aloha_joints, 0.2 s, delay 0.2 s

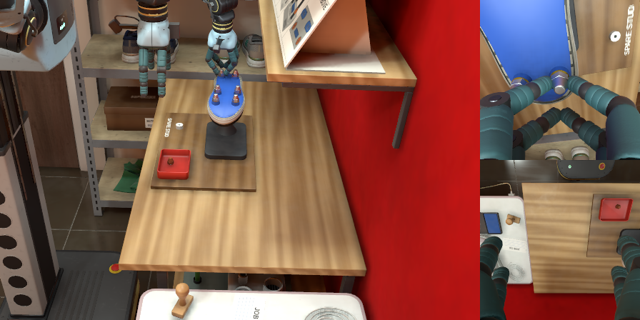R joints -18 137 32 128 -50 68 141, 359 -199 419, 0 0 -100, 0 100 0, 112, tips 19 -66 131, 19 66 131, -19 66 131, -19 -66 131. L joints 94 46 -110 94 -95 77 -144, 507 251 236, 3 13 -99, -98 22 0, 11, tips 19 13 131, 19 -14 131, -19 -5 128, -19 7 128. Torso joints 813. Base. Camera 495 -1264 940, 4 82 -57, 100 -2 5
[1.634, 0.802, -1.918, 1.636, -1.662, 1.344, -2.509, 0.10, 0.019, 0.013, 0.131, 0.019, -0.014, 0.131, -0.019, -0.005, 0.128, -0.019, 0.007, 0.128, -0.315, 2.391, 0.556, 2.237, -0.875, 1.192, 2.465, 1.00, 0.019, -0.066, 0.131, 0.019, 0.066, 0.131, -0.019, 0.066, 0.131, -0.019, -0.066, 0.131, 0.813, 0.000, 0.000, 0.000]

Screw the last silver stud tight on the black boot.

[1.636, 0.809, -1.919, 1.647, -1.681, 1.313, -2.770, 0.00, 0.019, 0.004, 0.128, 0.019, 0.000, 0.125, -0.019, 0.000, 0.126, -0.019, 0.002, 0.126, -0.316, 2.391, 0.555, 2.236, -0.875, 1.192, 2.464, 1.00, 0.019, -0.066, 0.131, 0.019, 0.066, 0.131, -0.019, 0.066, 0.131, -0.019, -0.066, 0.131, 0.813, 0.000, 0.000, 0.000]
